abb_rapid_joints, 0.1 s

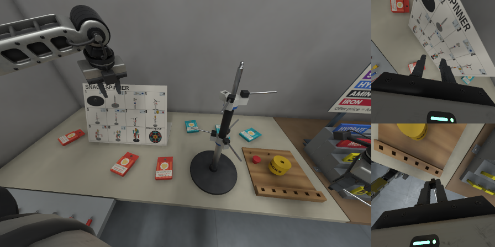R joints 105 66 -118 100 -86 74 -19, 435 -348 124, 2 2 -100, 78 -62 0, 15. L joints 124 73 -108 109 -101 103 91, 424 427 303, 21 36 -91, 87 -50 0, 36. Torso joints 443. Base. Head 20 40. Camera 120 29 506, 72 26 -64, 34 -94 0
T_ROB_R: MoveAbsJ [105.5,65.7,-118.2,100.5,-85.8,73.8,-18.9], vmax, fine, tool0;
T_ROB_R: g_MoveTo 14.8;
T_ROB_L: MoveAbsJ [124.3,72.7,-107.8,108.9,-100.8,102.8,90.5], vmax, fine, tool0;
T_ROB_L: g_MoveTo 35.8;
Set_torso [443.4];
Set_base [0.0,0.0,0.0];
Set_head [19.9,40.1];

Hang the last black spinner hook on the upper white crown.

T_ROB_R: MoveAbsJ [110.8,65.7,-118.8,101.9,-82.8,78.2,-39.2], vmax, fine, tool0;
T_ROB_R: g_MoveTo 0.0;
T_ROB_L: MoveAbsJ [124.5,72.6,-107.7,108.7,-100.7,103.0,90.4], vmax, fine, tool0;
Set_torso [441.7];
Set_base [0.1,0.0,0.0];
